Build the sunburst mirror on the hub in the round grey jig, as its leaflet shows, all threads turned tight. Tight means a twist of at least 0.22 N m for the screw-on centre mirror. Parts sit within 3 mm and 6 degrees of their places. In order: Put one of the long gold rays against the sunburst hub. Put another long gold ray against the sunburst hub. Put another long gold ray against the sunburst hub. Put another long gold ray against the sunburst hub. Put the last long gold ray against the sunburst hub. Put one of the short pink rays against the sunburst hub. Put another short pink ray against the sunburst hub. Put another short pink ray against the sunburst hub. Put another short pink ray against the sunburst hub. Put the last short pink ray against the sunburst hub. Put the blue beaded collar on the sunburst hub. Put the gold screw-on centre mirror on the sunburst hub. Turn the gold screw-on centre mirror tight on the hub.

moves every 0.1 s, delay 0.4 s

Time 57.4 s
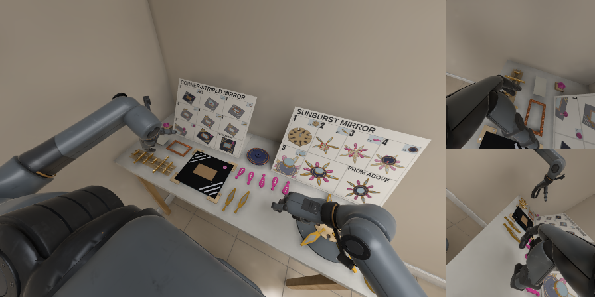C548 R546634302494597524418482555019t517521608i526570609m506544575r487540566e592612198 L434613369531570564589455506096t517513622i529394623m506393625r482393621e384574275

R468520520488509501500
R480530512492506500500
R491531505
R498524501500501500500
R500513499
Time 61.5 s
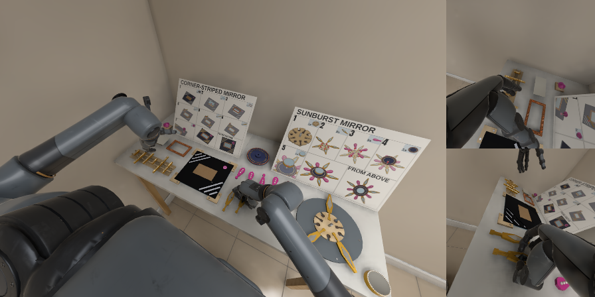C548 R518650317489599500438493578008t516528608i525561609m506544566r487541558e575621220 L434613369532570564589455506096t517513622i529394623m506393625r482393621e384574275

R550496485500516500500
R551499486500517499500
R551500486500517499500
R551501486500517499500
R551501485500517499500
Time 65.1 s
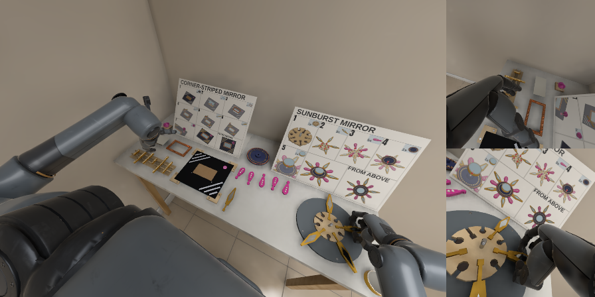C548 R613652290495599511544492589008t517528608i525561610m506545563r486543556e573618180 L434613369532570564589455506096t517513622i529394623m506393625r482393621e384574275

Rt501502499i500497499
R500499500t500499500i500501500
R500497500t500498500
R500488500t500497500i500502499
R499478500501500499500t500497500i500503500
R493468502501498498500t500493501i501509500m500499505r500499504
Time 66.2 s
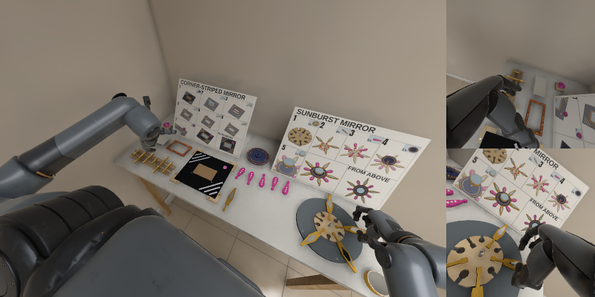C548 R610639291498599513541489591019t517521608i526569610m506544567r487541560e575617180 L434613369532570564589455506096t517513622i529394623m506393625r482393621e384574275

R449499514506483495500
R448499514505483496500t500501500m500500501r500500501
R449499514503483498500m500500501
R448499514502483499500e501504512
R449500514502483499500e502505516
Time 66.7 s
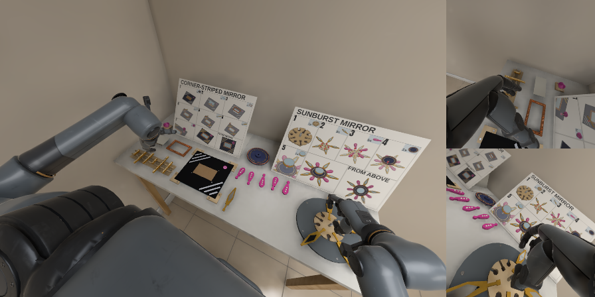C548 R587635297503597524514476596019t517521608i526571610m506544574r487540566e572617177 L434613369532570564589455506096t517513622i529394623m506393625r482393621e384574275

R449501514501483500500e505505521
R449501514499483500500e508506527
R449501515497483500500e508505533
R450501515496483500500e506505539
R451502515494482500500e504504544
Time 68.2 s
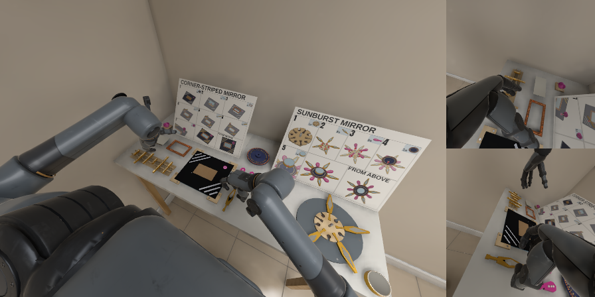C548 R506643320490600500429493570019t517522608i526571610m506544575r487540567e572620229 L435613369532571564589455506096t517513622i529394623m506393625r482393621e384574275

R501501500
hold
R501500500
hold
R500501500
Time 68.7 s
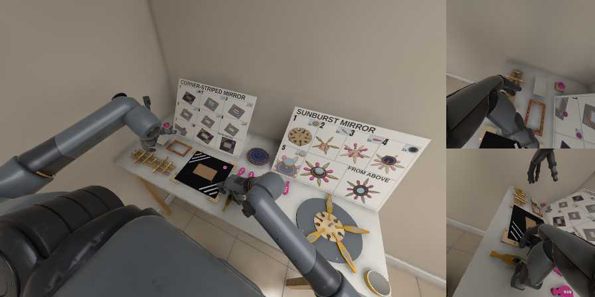C548 R505650320489599499428493569019t517522608i526571610m506544575r487540567e573619230 L435613369532570564589455506096t517513622i529394623m506393625r482393621e384574275

R500503500500501500500
R501504499
R501504499
R501504500
R500505500
R500505500
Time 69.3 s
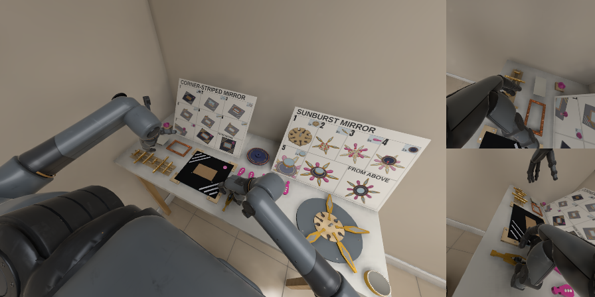C548 R505651320489599499429493570019t517522608i526571610m506544575r487540567e573619229 L434613369532570564589455506096t517513622i529394623m506393625r482393621e384574275

R500505500
R500504500
hold
hold
hold
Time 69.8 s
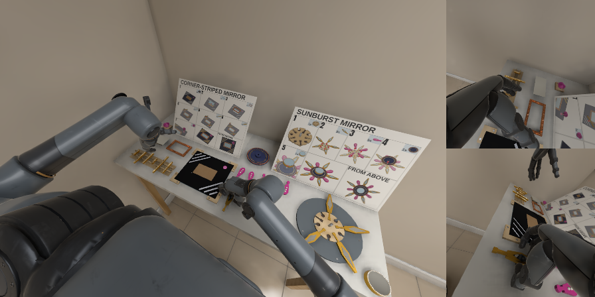C548 R505653320489599499429493570019t517522608i526571610m506544575r487540567e573619229 L434613369532570564589455506096t517513622i529394623m506393625r482393621e384574275

Rt500504500i499494500
hold
Rt500504500
Ri499494499
Rt500502500i499494500
Rt500502500i499494500
Ri500499500
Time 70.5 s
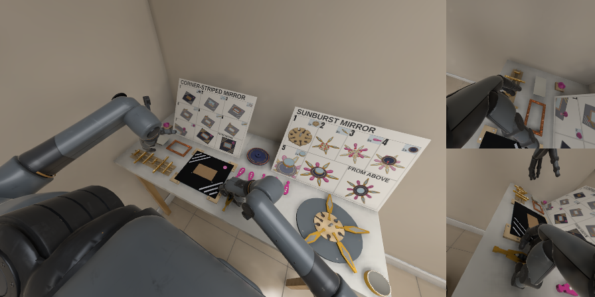C548 R505654320489599499429493570013t517525608i526566610m506544575r487540567e573619228 L434613369532570564589455506096t517513622i529394623m506393625r482393621e384574275

Rt501502499i500497498m500500499r500500499
Rt501505497i499494496m500500497r500500497
Rt501508496i499491495
Rm500500497r500500497
Rt501509497i499489495m500500497r500500497
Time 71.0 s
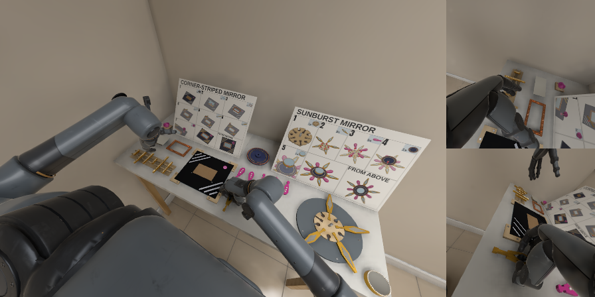C548 R505654320489599499429493570009t517527608i525561610m506544575r487540567e573619229 L434613369532570564589455506096t517513622i529394623m506393625r482393621e384574275

Rt502509497m500500497r500500497
Rm500500497r500500497
hold
R500496500m500500497r500501497
R500486500
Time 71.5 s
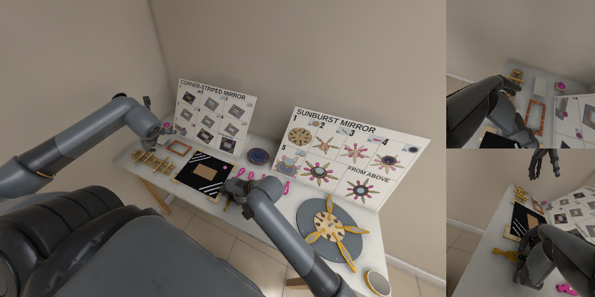C548 R505654320489599499429493570008t516528608i525561610m506544570r487541562e573619228 L434613369532570564589455506096t517513622i529394623m506393625r482393621e384574275

R501473500
R503462499500498500500m500500497r500501498
R513463497500493500500
R528475494500486499500
R540488493500481499500
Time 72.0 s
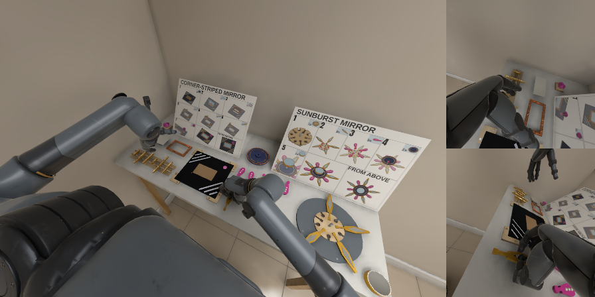C548 R505650320489599499429493570008t516528608i525561610m506544566r487541558e573619229 L434613369532570564589455506096t517513622i529394623m506393625r482393621e384574275

R545495492500478499500
R545498491499477500500e524484499
R545500492499477500500e520485500
R545500492499477500500
R545500492499477500500
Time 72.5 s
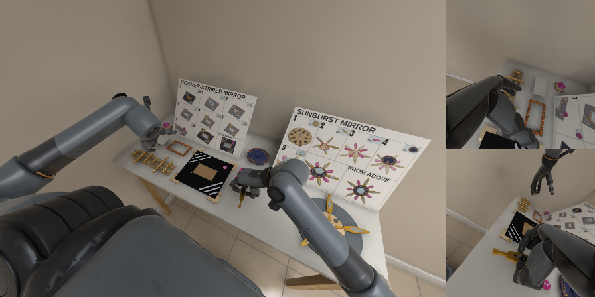C548 R521637317491600497413494549007t516528608i525560610m506544564r486542556e587611232 L434613369532570564589455506096t517513622i529394623m506393625r482393621e384574275

R545500492499478500500
R546500491499478500500
R546500491499477500500
R545500492499477501500
R545500492498478501500e513479510
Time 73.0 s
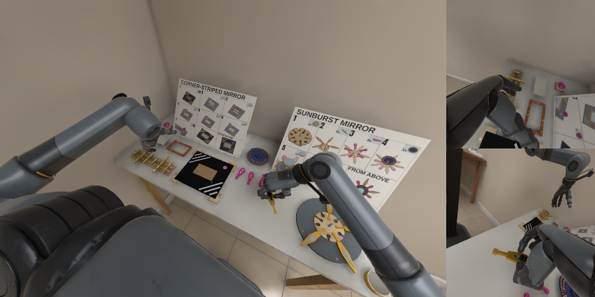C548 R543637313493600494401494512007t516528608i525560610m506544564r486542556e595605232 L434613369532570564589455506096t517513622i529394623m506393625r482393621e384574275

R545500492498478500500e518469511
R539508492499480500500e518467511
R529520495499486501500e510478509
R517527497499492500500e500494507
R507525499
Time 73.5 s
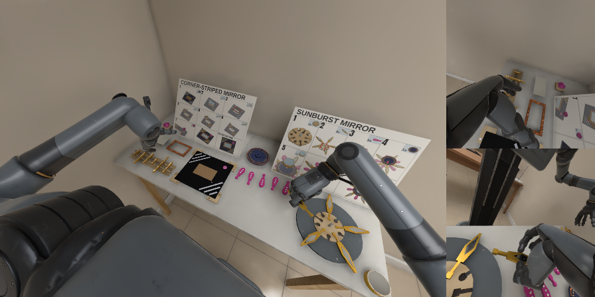C548 R570637307496599489406493467007t516528608i525560610m506544564r486542556e604592237 L434613369532570564589455506096t517513622i529394623m506393625r482393621e384574275

R501517500
hold
R500501499
hold
hold
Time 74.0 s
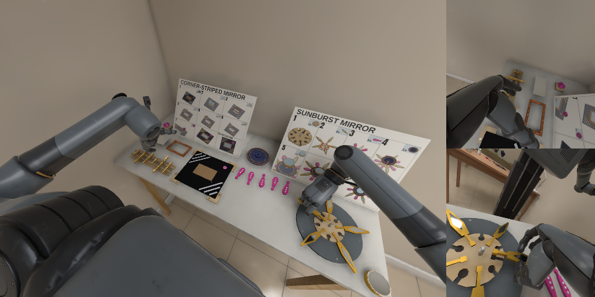C548 R579648306497599488412492454007t516528608i525560610m506544564r486542556e605588240 L434613369532570564589455506096t517513622i529394623m506393625r482393621e384574275

R499501501
R499503502499500499500
R499504502498499498500t504509496i499489493m500501499r500501500
R499503502
R499503501
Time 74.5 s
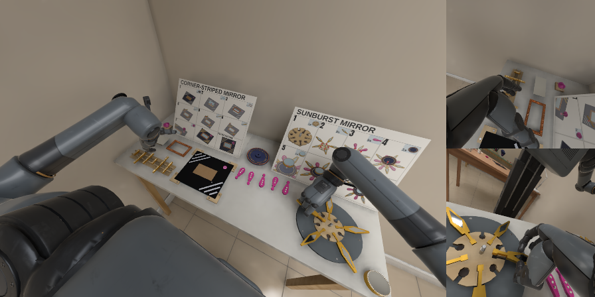C548 R579648305498599488412492454007t516528608i525560610m506544564r486542556e605588240 L434613369532570564589455506096t517513622i529394623m506393625r482393621e384574275

R500503500
R500503500
R500503500
R500504500
R500504500
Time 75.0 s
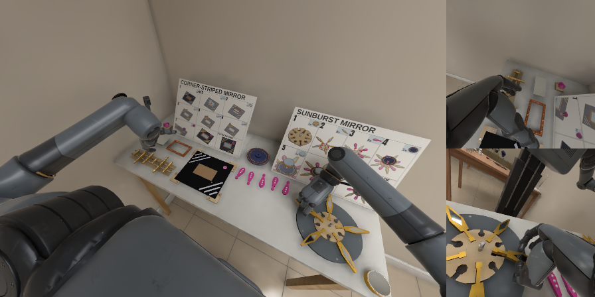C548 R578650306499599486412493453008t517528608i525561610m506545563r486543556e604588242 L434613369532570564589455506096t517513622i529394623m506393625r482393621e384574275

R500503499
R500500500
hold
R500500500
hold
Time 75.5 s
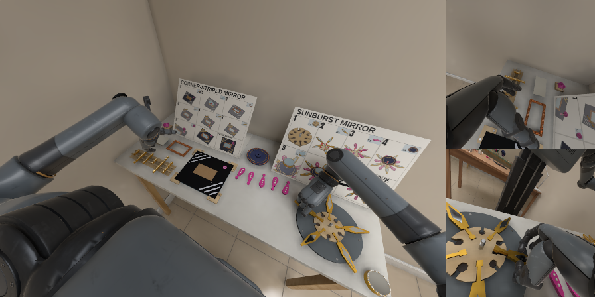C548 R578652306500599486412493453008t517528608i525561610m506545563r486543556e604589243 L435613369532570564589455506096t517513622i529394623m506393625r482393621e384574275

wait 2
R500498500
R500495500
R500494499502498502500
R500494499505496503500
R501497499505496503500
R501499500504497503500
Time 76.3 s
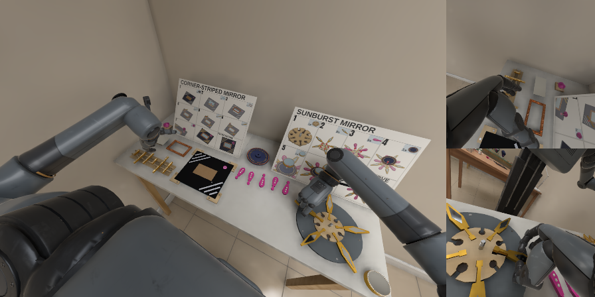C548 R578651306499599486412493453008t517528608i525561610m506545563r486543556e604588242 L434613369532570564589455506096t517513622i529394623m506393625r482393621e384574275

R500500500
hold
hold
hold
R499501500499499499500
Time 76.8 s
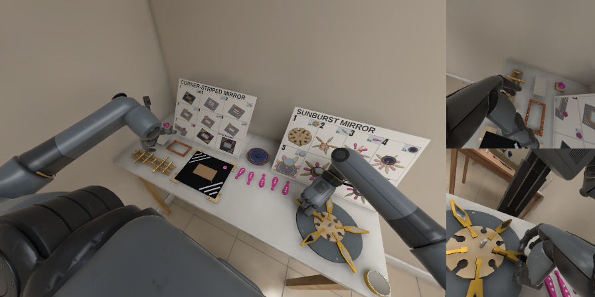C548 R578649306495600493415492448008t517528608i525561610m506545563r486543556e605588240 L434613369532570564589455506096t517513622i529394623m506393625r482393621e384574275

R499502500499499498500
R499502500499500498500
R500502500
R500502500
R500503500
R500503500
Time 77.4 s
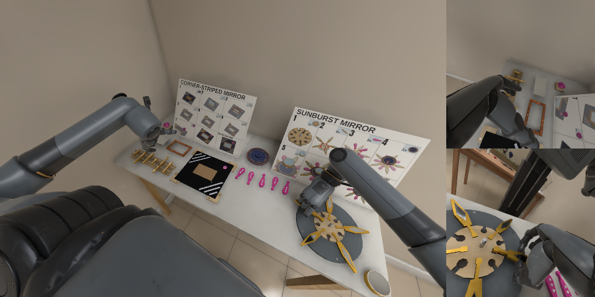C548 R578650306497600492415493447008t517528608i525561610m506545563r486543556e605588241 L434613369532570564589455506096t517513622i529394623m506393625r482393621e384574275

R500503500
R500504500
hold
R500502500
hold
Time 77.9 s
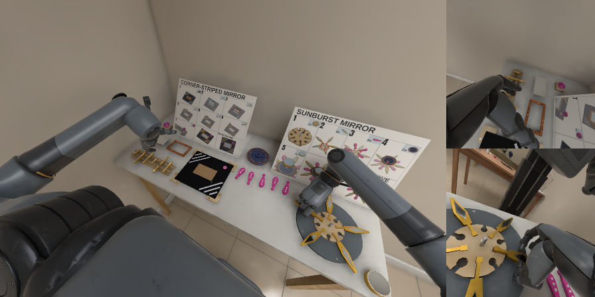C548 R578651306497600491415493447008t517528608i525561610m506545563r486543556e604589241 L434613369532570564589455506096t517513622i529394623m506393625r482393621e384574275

hold
Rt501507497i499492495
R500500500500499500500t501502499i500497498
R500499500t500499500i500501500
R500496500500500500500t500498500
R500489500t500497500i500502500
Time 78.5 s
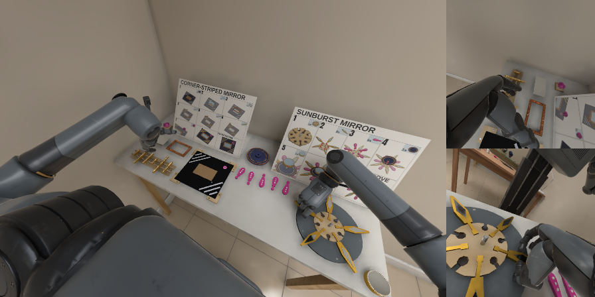C548 R578652306497600491415493447008t517528608i525561610m506545563r486543556e604589241 L434613369532570564589455506096t517513622i529394623m506393625r482393621e384574275

R500480500500501500500t500496500i501506500m500499502r500499502
R500468501500503500500t500492501i501510500m500499506r500498506e509488497
R498462504500507500500t500495500m500498507r500497506e514478498
R494473510501517499500t500498499m500499507r500498507e512483496
R491490516501526499500t500501499i500502499m500500506e506496492
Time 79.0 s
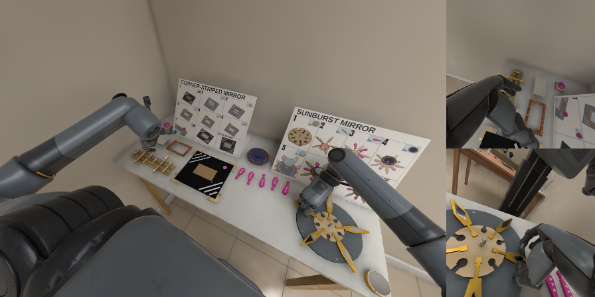C548 R578648306497600491415493447012t517525608i525563610m506545563r486543557e605588241 L434613369532570564589455506096t517513622i529394623m506393625r482393621e384574275

R490498519502531500500r500500503e501509489
R491500520502532500500m500501503r500500502
R490500520502532500500
R490500520503532500500
R490501520503532500500
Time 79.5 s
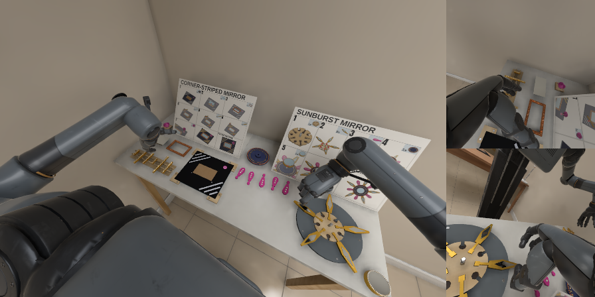C548 R575637312497600494403496475020t517521608i526572609m506543573r487540565e610582239 L434613369532570564589455506096t517513622i529394623m506393625r482393621e384574275

R490501520503532501500
R490501520502532501500
R490504519502531501500
R493517514502523501500
R496530508502513501500
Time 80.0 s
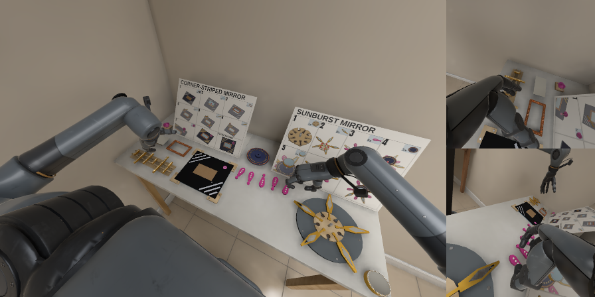C548 R569637323496600500406496534020t517521608i526572609m506544575r487540567e610587232 L434613369532570564589455506096t517513622i529394623m506393625r482393621e384574275

R498531503
R500523501501502500500
R500513500
hold
R500502500
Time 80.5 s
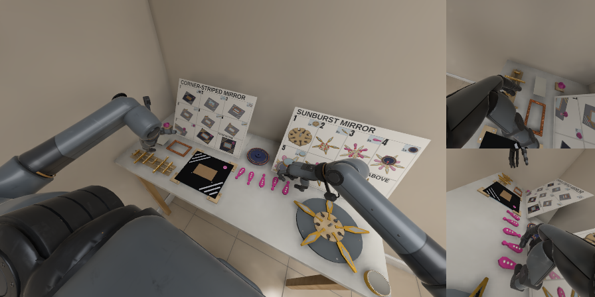C548 R566646331495600504427493568020t517521608i526572609m506544575r487540567e607594227 L434613369532570564589455506096t517513622i529394623m506393625r482393621e384574275

R500501500
hold
hold
R501503500
R501506500
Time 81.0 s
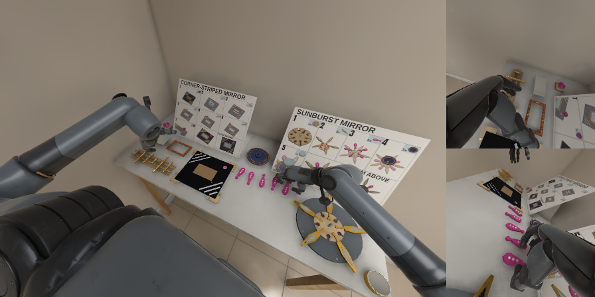C548 R566650331495600505428493569020t517521608i526572609m506544575r487540567e606596227 L434613369532570564589455506096t517513622i529394623m506393625r482393621e384574275

R500507500
R500506500
R500505500
R500505500
R500505500
R500505500
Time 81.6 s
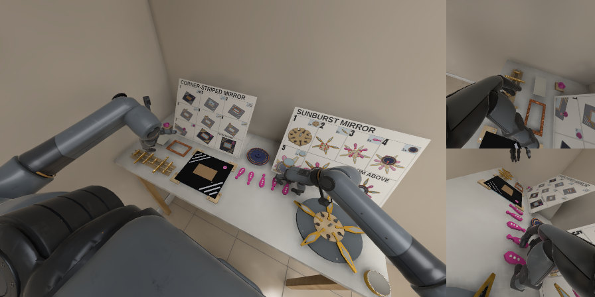C548 R566652331495600505428493569020t517521608i526572609m506544575r487540567e605596227 L434613369532570564589455506096t517513622i529394623m506393625r482393621e384574275

hold
hold
hold
Rt500505500i499495500
hold
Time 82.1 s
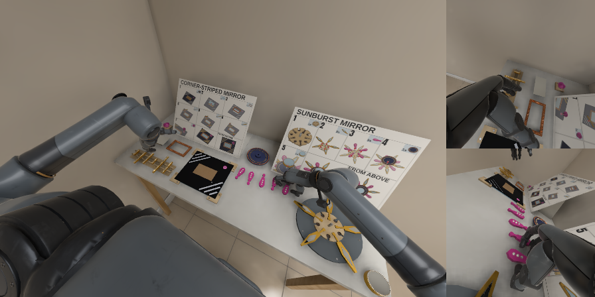C548 R566655331495600505428493569020t517521608i526572609m506544575r487540567e604597227 L434613369532570564589455506096t517513622i529394623m506393625r482393621e384574275

hold
Rt500502500i499495500
Ri499495500
Rt500502500i500495500
Rt500503500i500495500
Rt500504500i500495500
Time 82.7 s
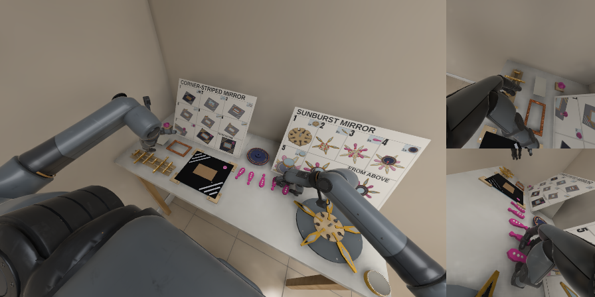C548 R566655331495600505428493569013t517525608i526567609m506544575r487540567e604597227 L434613369532570564589455506096t517513622i529394623m506393625r482393621e384574275

Ri500495500
Rt500500499i500499499
R500501500t501502498i500497498m500500498r500500498
Rt501505497i500495497m500500497r500500497
hold
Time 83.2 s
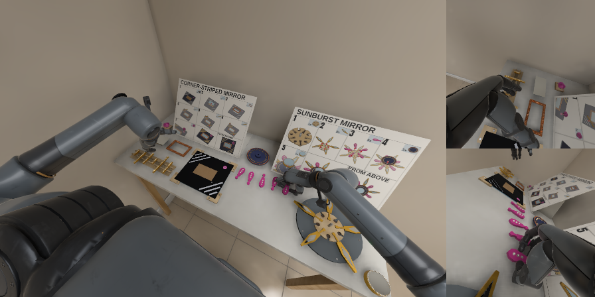C548 R566655331495600505428493569007t517528608i525560609m506544575r487540567e604597227 L434613369532570564589455506096t517513622i529394623m506393625r482393621e384574275

Rt501506498i500494498m500500497r500500497
Rm500500497r500500497
Rm500500497
Ri500494497m500500497r500500497
R500495500
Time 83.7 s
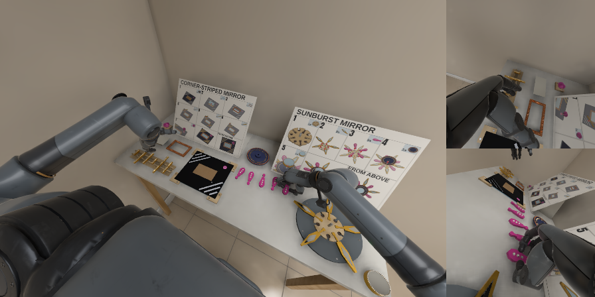C548 R566655331495600505428493569007t517528608i525560609m506544572r487540564e604597228 L434613369532570564589455506096t517513622i529394623m506393625r482393621e384574275

R500486500m500500497r500500497
R500474500
R500465498m500500497r500501498
R505466487500499499500
R510474471
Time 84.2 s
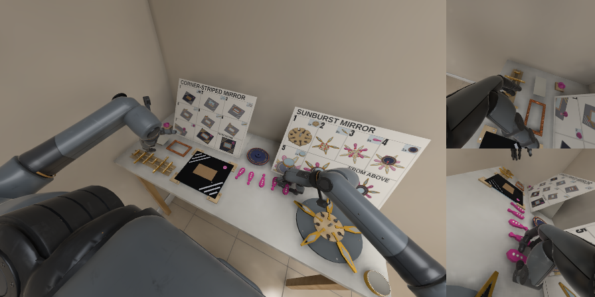C548 R566652331495600505428493569007t517529608i525559609m506544567r487540559e605596227 L434613369532570564589455506096t517513622i529394623m506393625r482393621e384574275

R515484456499499500500m500501499r500501499
R519492446499498501500
R521498442
R521500441499498500500e509473443
R520501441
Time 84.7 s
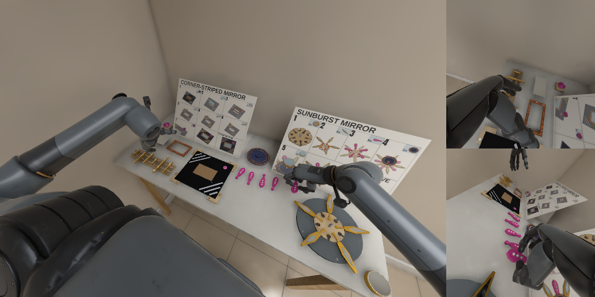C548 R569638322496600505427493568007t517529608i525560609m506544564r487541557e610591221 L435614369532570563589455506096t517513622i529394623m506393625r482393621e384574274

R520501442499498500500
R518508449499498500500
R513521464
R508528480499499500500
R504525492
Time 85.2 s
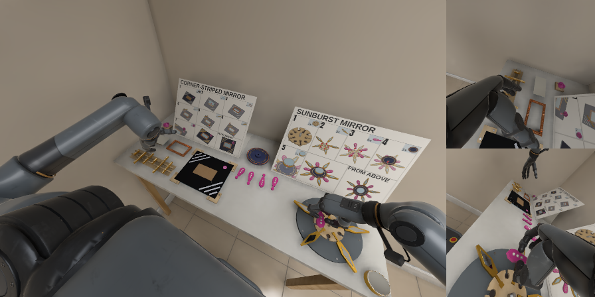C548 R580636291496600505425494566007t517529608i525559609m506545564r487542557e615579191 L434613369532570564589455506096t517513622i529394623m506393625r482393621e384574275

R501516498
R500509499
hold
hold
hold
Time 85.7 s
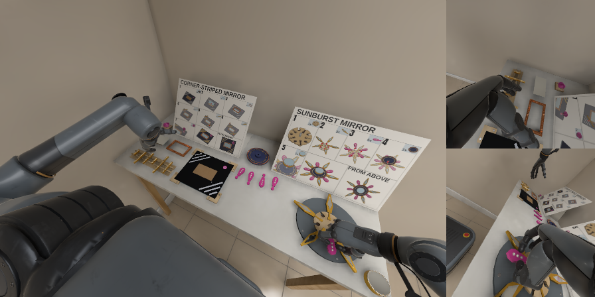C548 R585647278496600504424494565007t517529608i525559609m506545564r487542557e613572178 L434613369532570564589455506096t517513622i529394623m506393625r482393621e384574275

R501501501
R501502500503501499500
R501503499506502499500
R500504499506502499500
R500504499504501499500
R500504500502501499500
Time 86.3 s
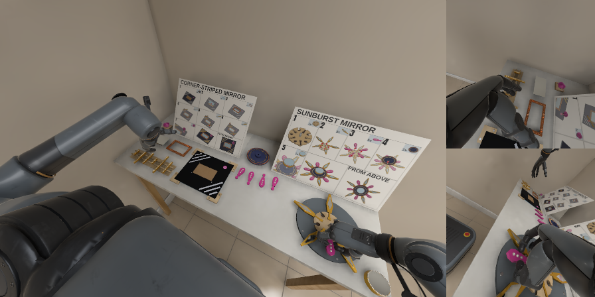C548 R585648278496600504424494565007t517529608i525559609m506545564r487542557e613573178 L434613369532570564589455506096t517513622i529394623m506393625r482393621e384574275

R500504500
R500503500
R500503500
R500503500
R500503500
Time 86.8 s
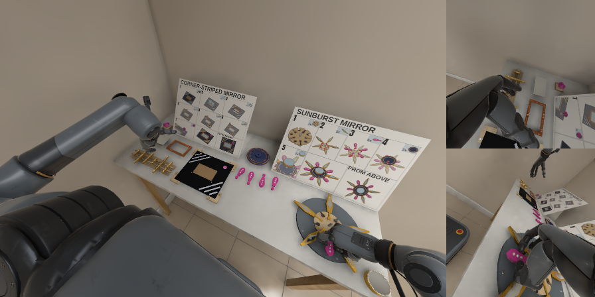C548 R585650278498599512426490566007t517529608i525559609m506545564r487542557e611573175 L434613369532570564589455506096t517513622i529394623m506393625r482393621e384574275

R500502500
hold
hold
hold
Rt501503499i500497499
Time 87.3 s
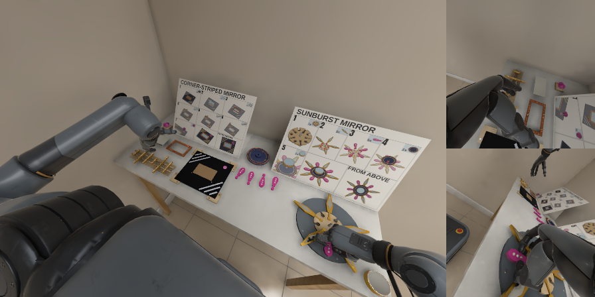C548 R585652278498599512426491566007t517529608i525559609m506545564r487542557e611574175 L434613369532570564589455506096t517513622i529394623m506393625r482393621e384574275

R500501500500499500500t499500500i500499500
R500500500t500499500i500501500
R500498500t500498500i500502500
R500490500t500497500i500503500
R500479501t500494501i501508500m500499504r500499503
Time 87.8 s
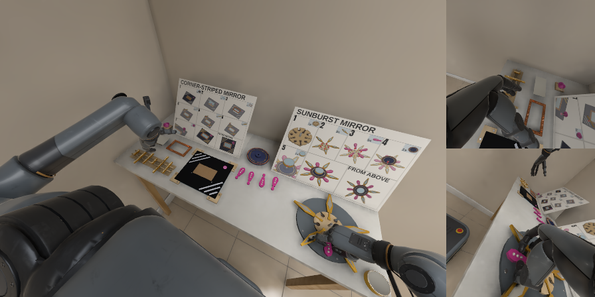C548 R585652278498599512426491566007t517529608i525560609m506545564r487542557e611574175 L434613369532570564589455506096t517513622i529394623m506393625r482393621e384574275

R498467503502501499500t500494501i501509500m500499507r500499505
R494461508504501498500t501497500m500498507r500498506
R488470520510500495500t501499499m500500506r500499506
R482483533516500493500m500500504r500500505
R478490540518501494500m500501503
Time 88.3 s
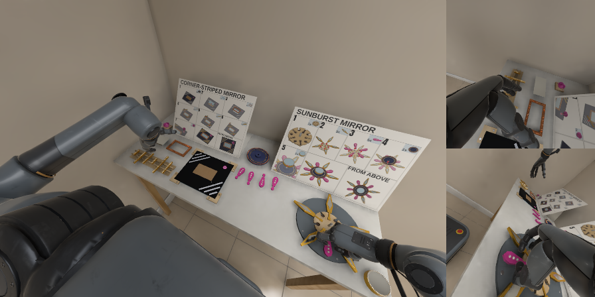C548 R585645278499599512425491566014t516524608i526565609m506544566r487541558e612568174 L434613369531570564589455506096t517513622i529394623m506393625r482393621e384574275

R476492543518501495500
R475496546516500498500m500500501r500500501
R474498549511500501500m500500501
R475501552503500504500
R476503551494499506500
